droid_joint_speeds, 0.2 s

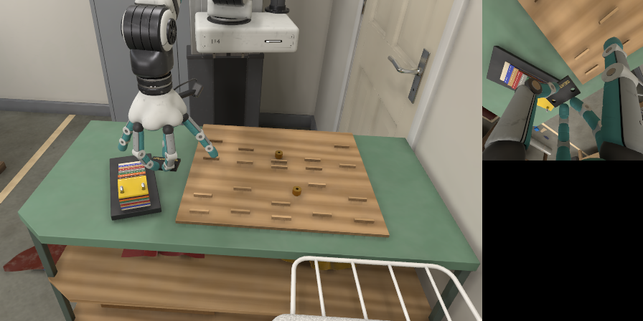R joints 17 49 70 0 61 -4, 702 -188 116, 1 0 -100, 98 -21 1, 29, tips 0 -23 147, 96 -31 142, 11 19 146, -11 19 146, -94 -30 144. Torso joints 712. Base. Camera 1319 -119 540, -81 12 -57, 12 99 3

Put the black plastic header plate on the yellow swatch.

[0.23, 0.46, -0.73, -0.04, 0.35, -1.32, 0.91, 0.000, 0.000, 0.000, 0.000, 0.000, 0.000, 0.000, 0.000, 0.000, 0.000, 0.000, 0.000, 0.000, 0.000, 0.000, 0.000, 0.000, 0.000, 0.00]
